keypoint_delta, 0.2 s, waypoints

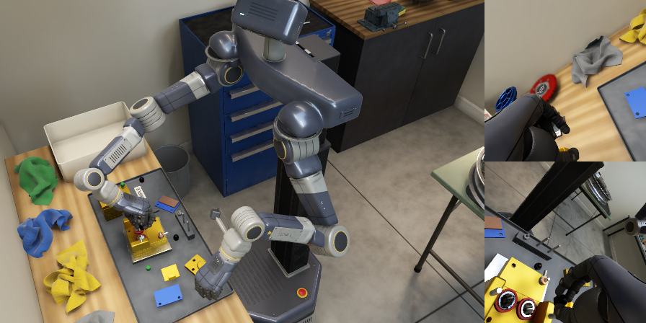R -321 1131 849, 4 98 -21, 98 1 22, 8, tips 15 36 124, 24 60 125, 5 59 124, -11 43 56, -22 42 51. L -83 1076 594, 0 100 0, 78 0 63, 12, tips 15 -28 124, 15 -66 126, 6 -43 74, -10 -40 66, -22 -39 60. Base. Camera 1272, 0 71 71, 100 0 0

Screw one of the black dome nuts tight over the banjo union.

R516500505525502504504501512t502518493i498490496m500492496r500500500l500500500 L500500500497500497504500503t500501500i500500500m500500500r500500500l500500500
